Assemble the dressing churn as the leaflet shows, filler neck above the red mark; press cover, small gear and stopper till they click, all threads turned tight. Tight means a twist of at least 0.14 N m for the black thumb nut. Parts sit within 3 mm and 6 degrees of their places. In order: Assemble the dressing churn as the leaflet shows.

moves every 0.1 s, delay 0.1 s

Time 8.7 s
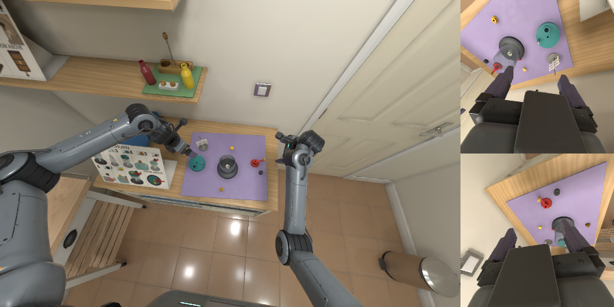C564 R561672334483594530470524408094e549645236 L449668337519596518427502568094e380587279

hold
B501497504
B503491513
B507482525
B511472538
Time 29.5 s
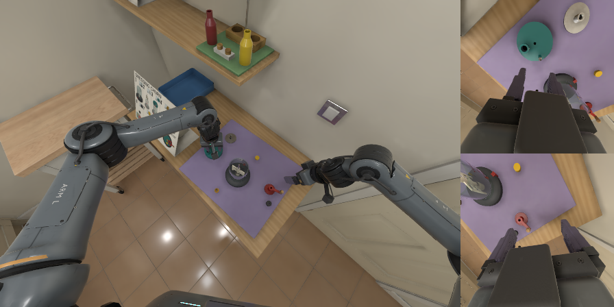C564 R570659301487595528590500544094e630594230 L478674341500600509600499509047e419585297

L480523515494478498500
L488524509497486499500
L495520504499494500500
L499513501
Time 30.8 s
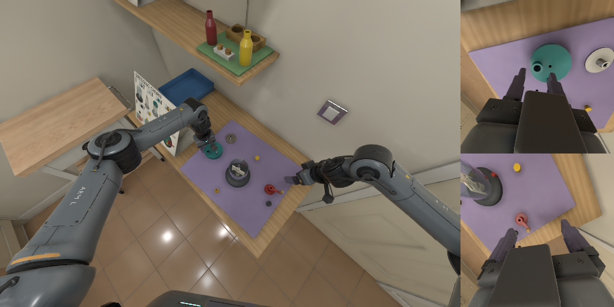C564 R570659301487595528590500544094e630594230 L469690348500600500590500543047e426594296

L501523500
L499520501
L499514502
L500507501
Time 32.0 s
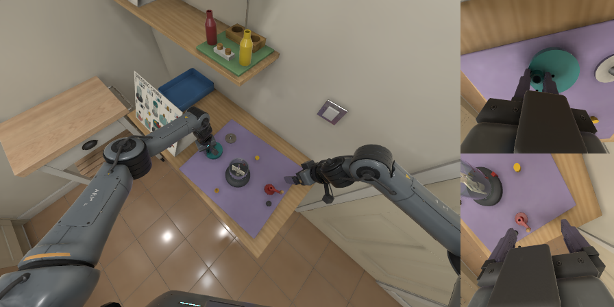C564 R570659301487595528590500544094e630594230 L469699348500600500590500544026e430599295

hold
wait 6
L501490499500505500500
L502477499500512500500e489483504
L502462500500518500500e485474506
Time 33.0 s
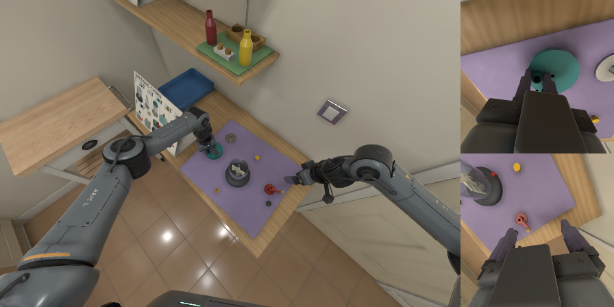C564 R570659301487595528590500544094e630594230 L469696347500600500592500539026e428596296

L503452499500523500500e485470507
L505446498500529500500e486467506
L508445496500533500500e492458507
L513453493499536500500e501450506
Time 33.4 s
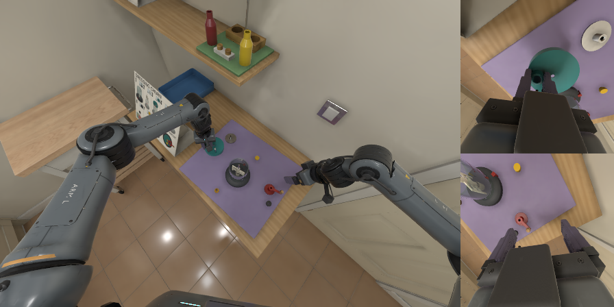C564 R570660301487595528590500544094e630594230 L471675347500600501600500501026e422580299

L518465490499537500500e509451504
L522478487499538500500e514463502
L524486486500538500500e515475501
Re500501500 L526490486500537500500e516484500
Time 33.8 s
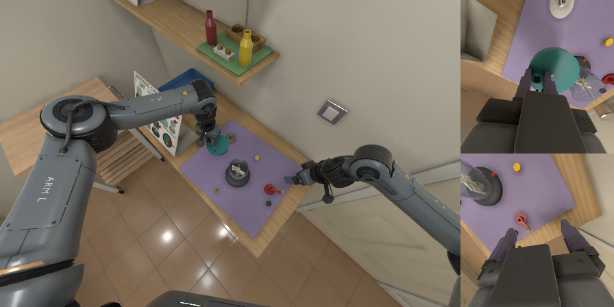C564 R570660301487595528590500544094e630594230 L478662343500600500588500453026e425566300

L527491485500537500500e516488500
L526492485500537500500e516488499
L527490486500537499500e516488499
L527491486500538500500e518492499
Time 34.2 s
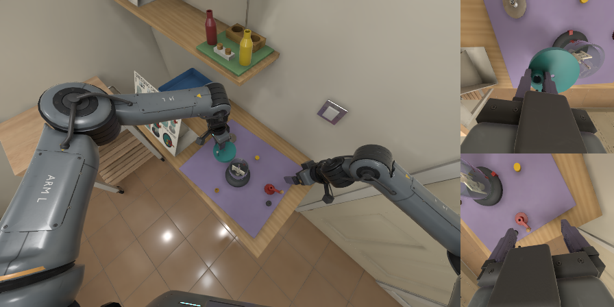C564 R570659301487595528590500544094e630594230 L489658336500600500548500412026e432559299

L527491485500538500500e520489498
L526491485500537500500
L526491486500537500500
L526491486500538500500
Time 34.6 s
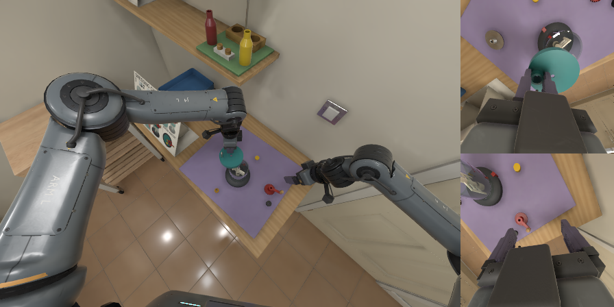C564 R570659301487595528590500544094e630594230 L502654329500600500486500401026e443553298

L526493486500537500500
L523500487500532500500
L518509490500525500500
L510515494499514500500e514504498
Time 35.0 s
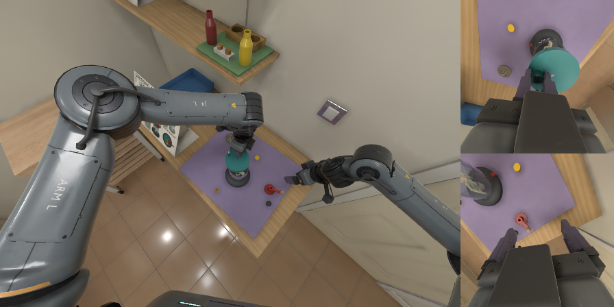C564 R570659301487595528590500544094e630594230 L512652323500600500442500419026e450551296

L503516498500505500500
L500510500
hold
hold
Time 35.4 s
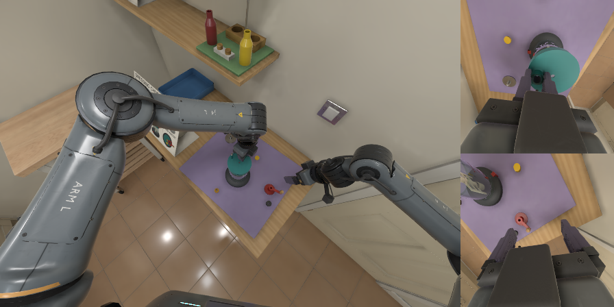C564 R570659301487595528590500544094e630594230 L514658322500600500432500427026e454553296

hold
hold
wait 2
L500505501
L500510501
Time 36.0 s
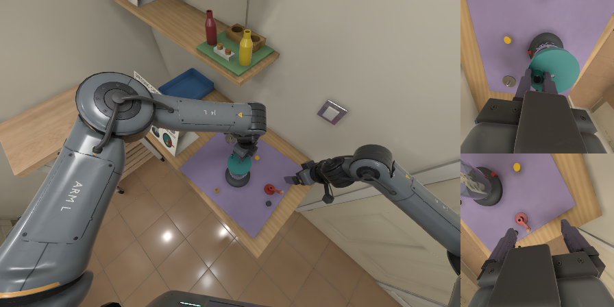C564 R570659301487595528590500544094e630594230 L514659322500600500432500427026e454554296

L500512500
L500511500
L500510500
L500508500
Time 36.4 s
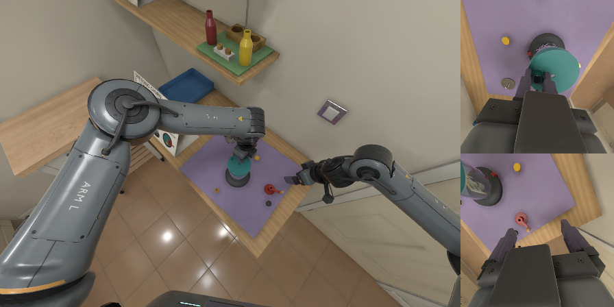C564 R570659301487595528590500544094e630594230 L514664322500600500432500427026e454556296

L500508500
L500509500
L500508500
L500506500
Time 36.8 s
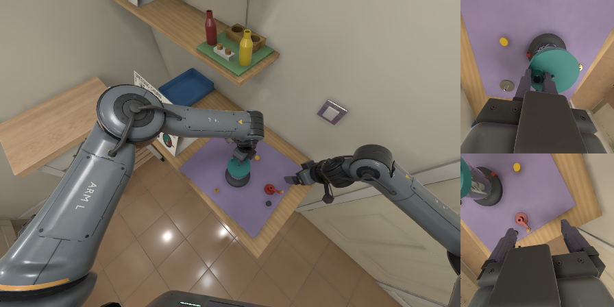C564 R570659301487595528590500544094e630594230 L515668322500600500432500427026e455560297

L500506500
L500507500
L500507500
L500509500
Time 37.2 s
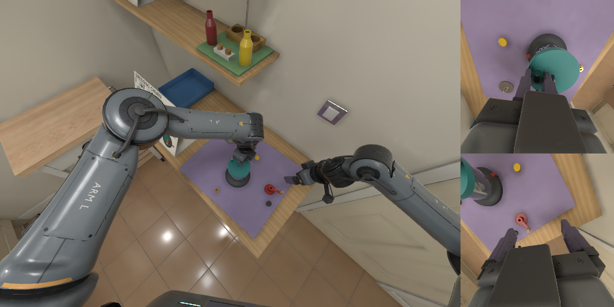C564 R570659301487595528590500544094e630595230 L515669322500600500432500427026e456561297

hold
hold
L500506500
L500503500
L500500500
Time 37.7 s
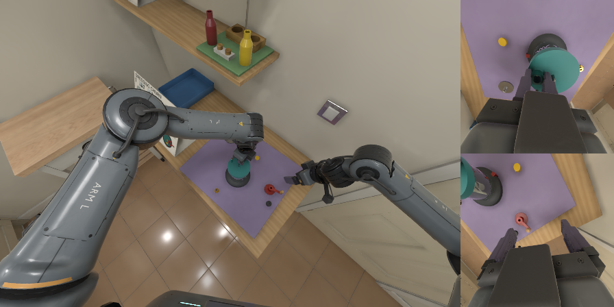C564 R570660301487595528590500544094e630595230 L514670322500600500432500427026e456561297

L500498500
L500497500
hold
hold
L500500500500500500500
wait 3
L500500500500500500510
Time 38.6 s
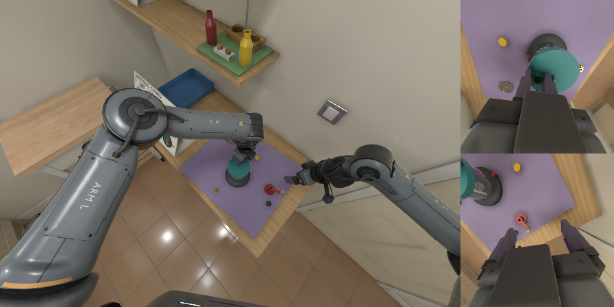C564 R570659301487595528590500544094e630594230 L514670322500600500432500427026e456561297

L500500500500500500507
hold
hold
hold
hold
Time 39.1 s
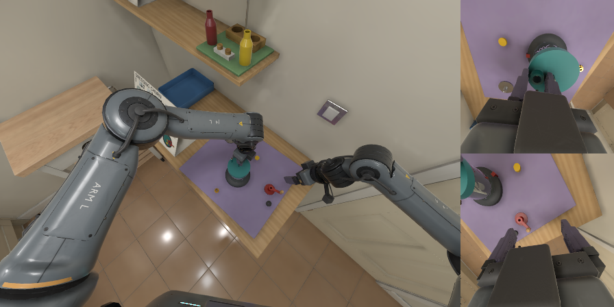C564 R570659301487595528590500544094e630594230 L514670322500600500432500427035e456561297

L500496500
L499485500499498499500
L498473498499493498500
L494463494498486497500
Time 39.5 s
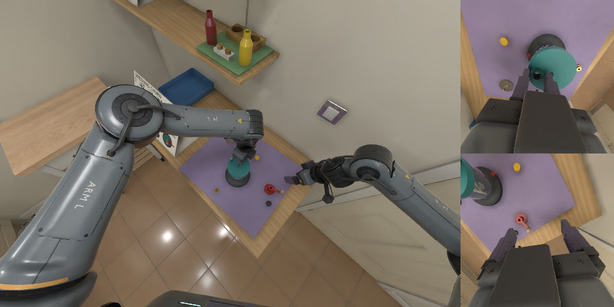C564 R570659301487595528590500544094e630594230 L514663322501600499436500423033e452557297

L488463488497478496503
L478476480496471494500e452490503
L471491474496466493504e441501502
L468503471497464492500
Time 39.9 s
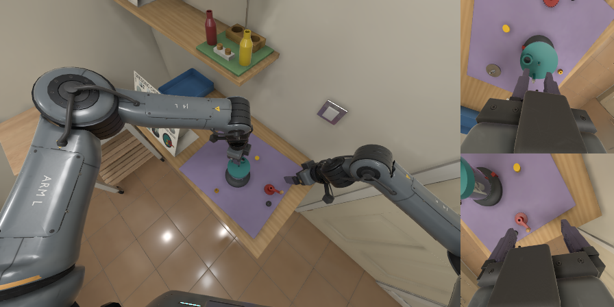C564 R570659301487595528590500544094e630594230 L507652315509600497466501406033e439552298

L468510471499464491504
L467513471500464491500
L467516472501464491500e449520488
L468525474502465492500e458522487
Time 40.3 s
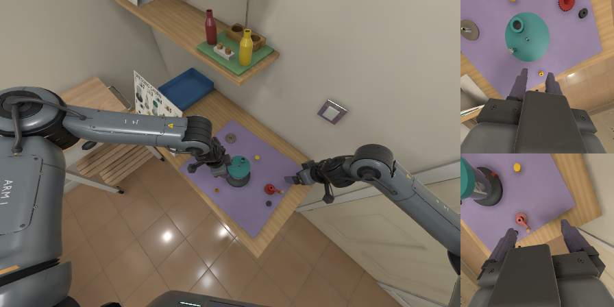C564 R570659301487595528590500544094e630594230 L492656303522597506520501402039e412560297

L471536476502469493500
L477547481502476495500
L485550489502484497503
L492549495501492498500e496533494
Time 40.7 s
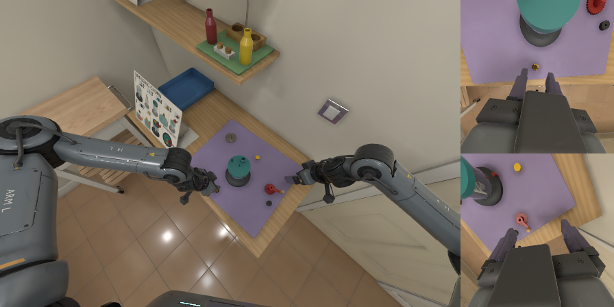C564 R570659301487595528590500544094e630594230 L481673294526595519559500419039e397572292

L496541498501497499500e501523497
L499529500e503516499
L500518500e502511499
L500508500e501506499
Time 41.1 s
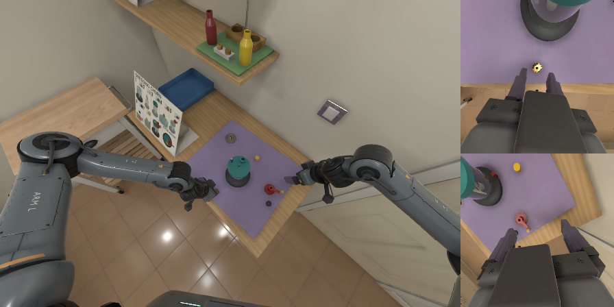C564 R570659301487595528590500543094e630594230 L480690293526594521563500422042e397585290

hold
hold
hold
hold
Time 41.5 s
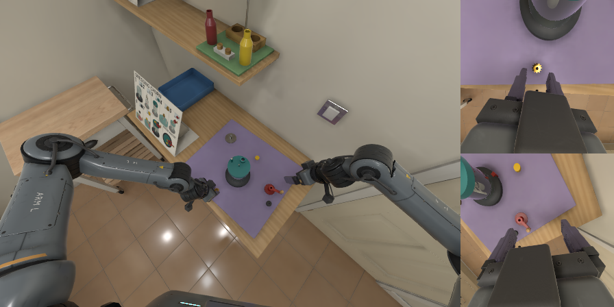C564 R570659301487595528590500544094e630594230 L480690293526594521563500422042e397586290

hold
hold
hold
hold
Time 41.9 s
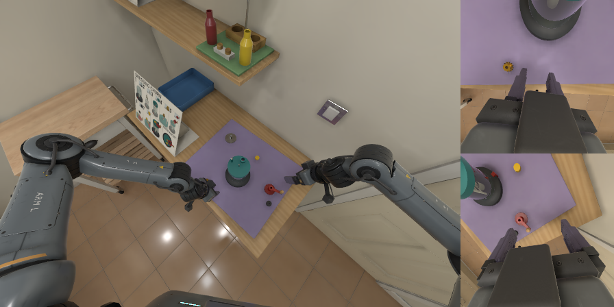C564 R570659301487595528590500544094e630594230 L480690293526594521563500422042e397586290

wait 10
L495499505500498500500
L488497511500495500500
L481495517500493500500
L477495521500491500500
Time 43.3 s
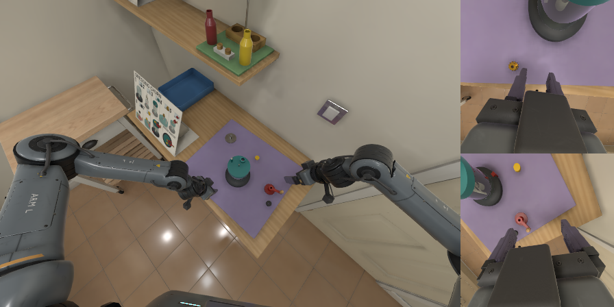C564 R570659301487595528590500544094e630594230 L476689296525594523566500425042e394585289

L477496522500491500500
L479498519500492500500
L487503512500495500500
L494508505500498500500e501500500
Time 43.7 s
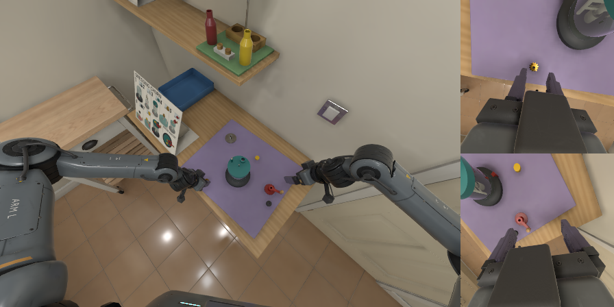C564 R570659301487595528590500544094e630594230 L467688305522594526575500434042e387583285

L498507502500499500500e502501501
L500502501
hold
hold
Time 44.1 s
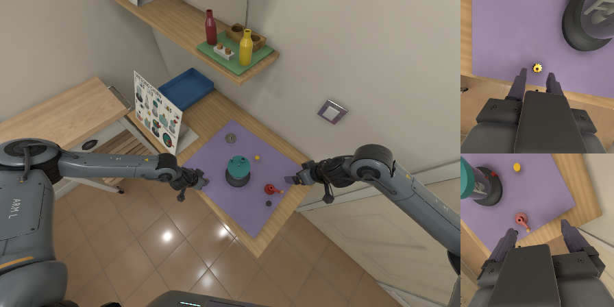C564 R570659301487595528590500544094e630594230 L466690306522594526576500435042e387583285

hold
L502505501500494500500
L504511503500489500500
L505517505500486500500
L505521506500485500500
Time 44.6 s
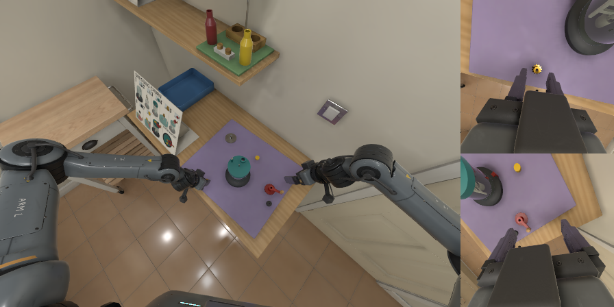C564 R570659301487595528590500544094e630594230 L467692306520594527581500442042e389585286

L504519505501490500500
L502515503501496500500e508508502
L500508502
hold
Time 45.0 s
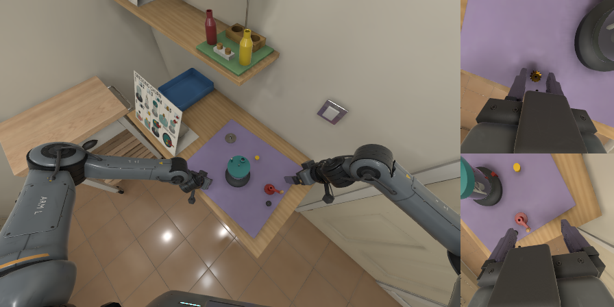C564 R570659301487595528590500544094e630594230 L469701308515594531589500455042e395591287

L500500500
L499500500500500500460
L500500500500500500460
L500500500500500500460
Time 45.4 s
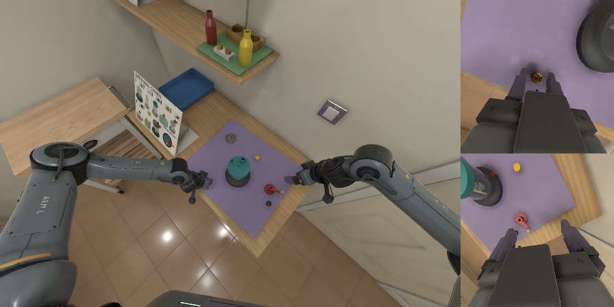C564 R570659301487595528590500544094e630594230 L469701308515594531589500454042e395592287

hold
L500500500500500500463
hold
hold
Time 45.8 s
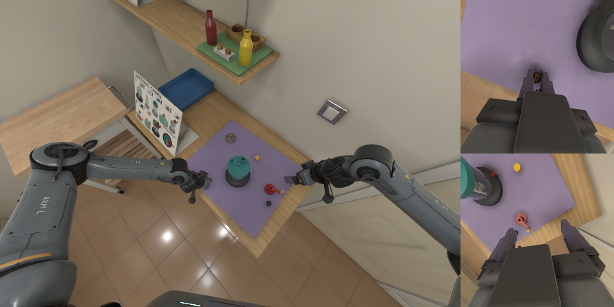C564 R570659301487595528590500544094e630594230 L469701308515594531589500455017e395592287

hold
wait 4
L501490500
L501479500500501500500
L501466501e495481502
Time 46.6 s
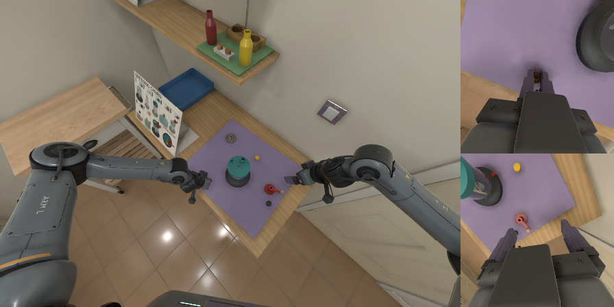C564 R570659301487595528590500544094e630594230 L469700308516594531589500454016e394591287

L503456501499502500500e495474503
L506448502499502500500e497470504
L510446502500502500500e502470505
L521449504500503501500e514473511
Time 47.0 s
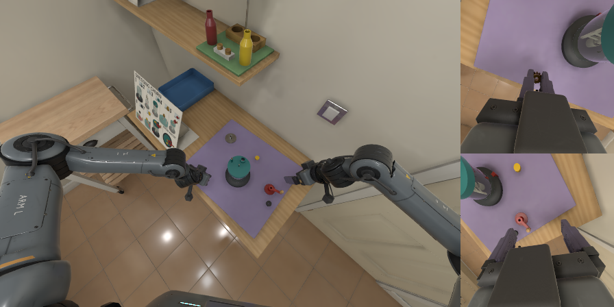C564 R570659301487595528590500544094e630594230 L470681309517594530588500452016e392581288

L533455507500504501500e527475517
L544465510500505500500e537481518
L551473511500505500500e545486518
L554477511500505500500e550487517
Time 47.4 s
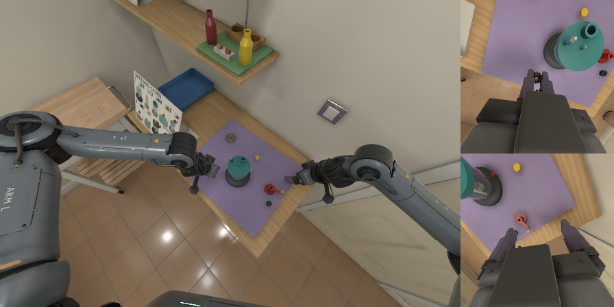C564 R570659301487595528590500544094e630594230 L486660312518594529584500446016e407568296

L553481510500505500500e548488512
L545492508500505500500
L534504507500504500500
L519512504
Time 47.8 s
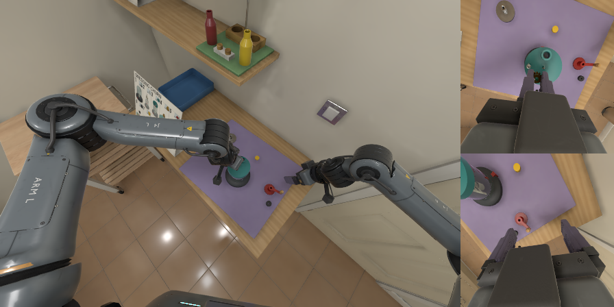C564 R570659301487595528590500543094e630594230 L506655315520594527581500441016e422566299

R500500500 L507514502
L500510500
hold
hold
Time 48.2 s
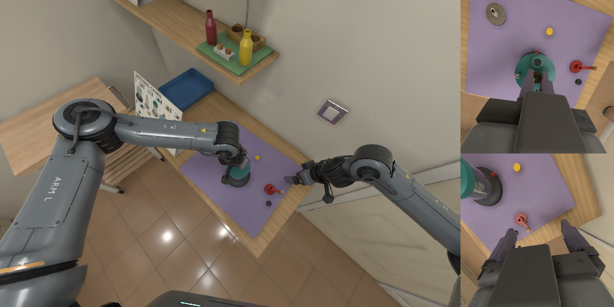C564 R570659301487595528590500544094e630594230 L511660316520594527580500439016e427570300

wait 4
L500501500
L500503500
L500505500
L500505500
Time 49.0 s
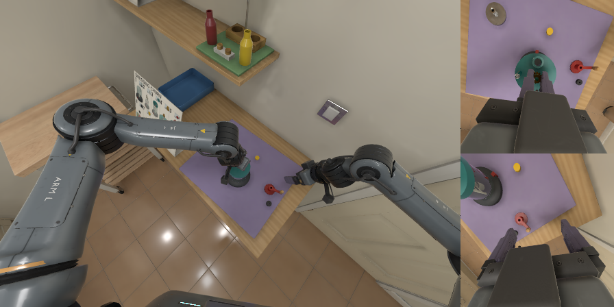C564 R570659301487595528590500544094e630594230 L511661316520594527580500439016e427571300

L500505500
L500505500
L500505499
L500505500
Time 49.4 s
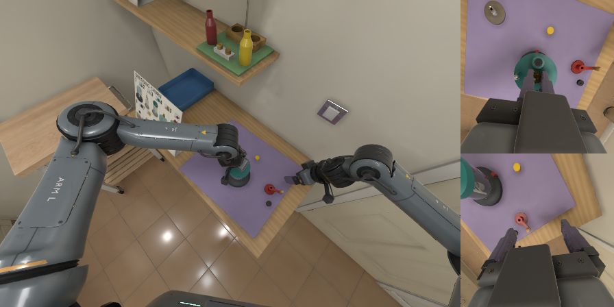C564 R570659301487595528590500544094e630594230 L511663316520594527580500439016e427572300

L500505500
L500505500
L500505500
L500504500
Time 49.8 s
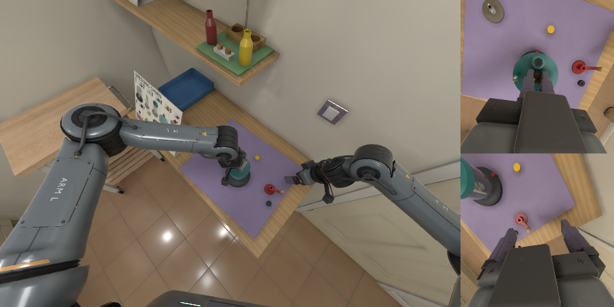C564 R570659301487595528590500544094e630594230 L511665316520594527580500440016e428573300

L500504500
L500505500
L500506500
L500509500
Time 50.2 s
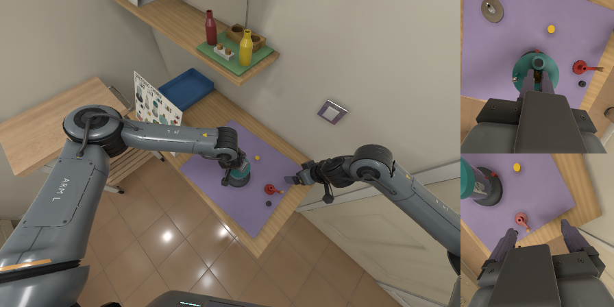C564 R570659301487595528590500544094e630594230 L511666316520594527580500439016e428574300

hold
L500509499
hold
hold
L500504500e502499500
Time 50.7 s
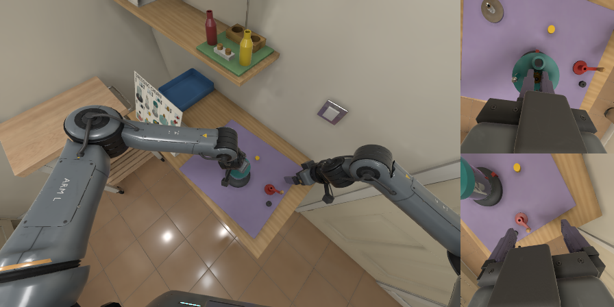C564 R570660301487595528590500544094e630595230 L511666316521594527580500439016e428574300

L500501500500500500510e501498500
L500500500500500500508e501498500
hold
hold
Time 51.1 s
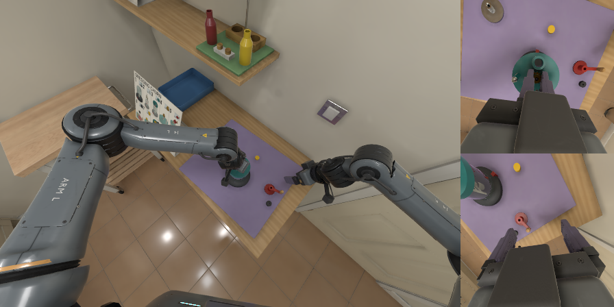C564 R570659301487595528590500544094e630594230 L511666316521594527580500439026e428573300

R499501500499499500494 L500498500
R495507498498495499500e496500507 L499490500
R489514496496490498480e494496514 L496479500
R482521494494484496500e489497523 L484472501500501500500
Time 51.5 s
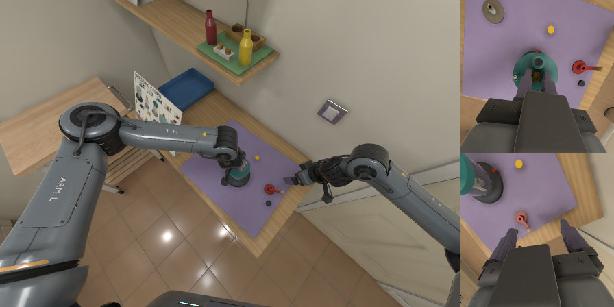C564 R567663300486596523586500551077e628594233 L510662316521594527580500439024e427570300

R477528493492479494481e482498532 L470472501
R473534491491475492500e475496540 L453484501499502501500
R473536491491473490487e469494544 L443498501
R477533491492476490500e467494541 L439506501499502501500
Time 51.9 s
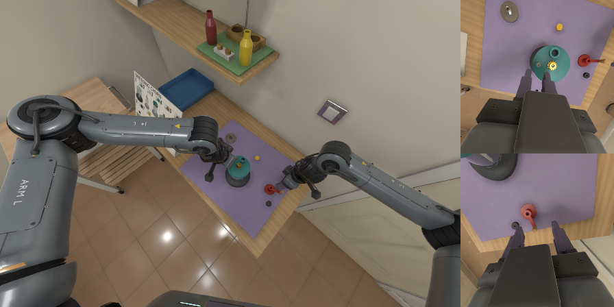C564 R558675297491599509566500575051e622593245 L495654317521594526578500438024e414565298

R481528493494481492500e470493534 L439507501499503501500
R490521496497488495500e479494522 L440508501499503500500
R496515499499495498500e489493512 L441507501499502500500
R499508500 L447506500499502501500
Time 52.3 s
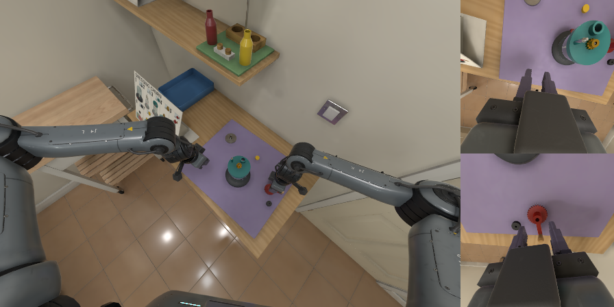C564 R551686295500600500546500589047e610590259 L468657318521595524576500435024e389566287

L454506500
L466504501499501500500
R500500499 L479503501
L490501501
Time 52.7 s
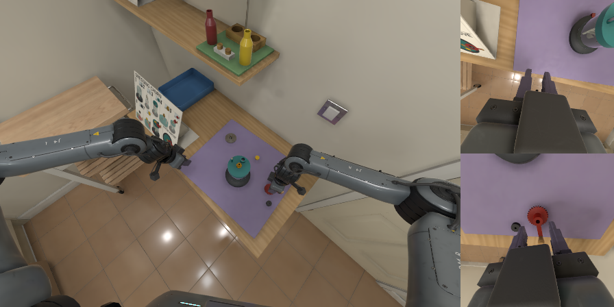C564 R551687295500600500546500589047e609589260 L449659318521595523574499433024e371568273

hold
hold
hold
R501509500
R502519500
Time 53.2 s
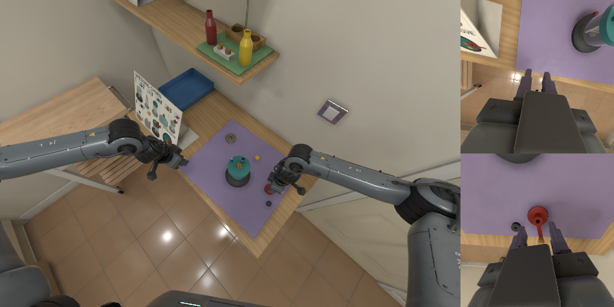C564 R551687295500600500546500589047e609589260 L449659318521595523574500433024e371568273

R501526500
R501528500
R500523501
R499516501
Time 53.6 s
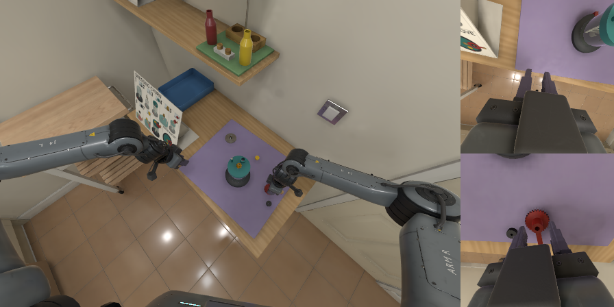C564 R552699295500600499546501589047e606596260 L449659318521595523574500433024e371568273

R499509501
R499503500
hold
R500499500500500500460
